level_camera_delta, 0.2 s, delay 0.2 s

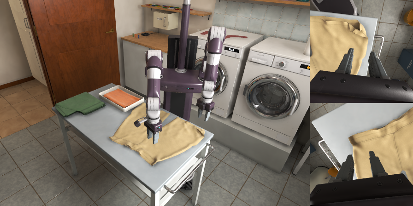R 2 770 854, 0 100 0, -60 0 80, 40. L 315 768 1055, 0 100 1, 69 1 -73, 39. Base. Camera 1727, 1 54 84, 100 -2 0

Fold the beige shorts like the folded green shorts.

R502529490500496500503 L485529508500468500500 B500500500
